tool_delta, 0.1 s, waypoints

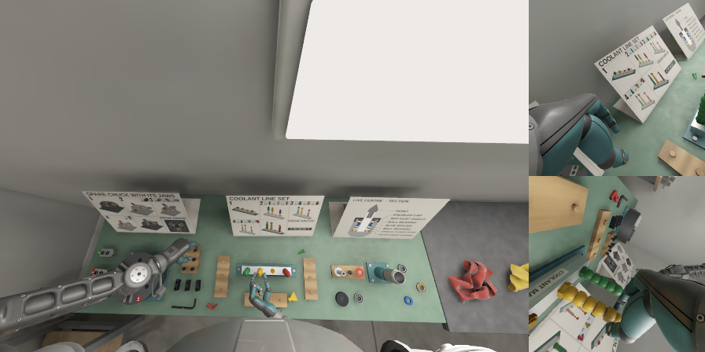R -20 849 -124, 1 16 99, -100 0 0, 13, tips 16 28 124, 15 65 125, 7 45 64, -10 43 57. L -293 792 -29, 18 98 -10, -47 -1 -88, 18, tips 15 -23 124, 15 -70 126, 6 -43 74, -10 -41 66. Base. Head 0 69. Camera 1816, 0 93 36, 100 0 0

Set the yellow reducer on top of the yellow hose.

R498499500500523500505t500497500i500505500m499500506r500497507 L500500500500500500501t500500500i500500500m500500500r500500500 B500500500 E499500
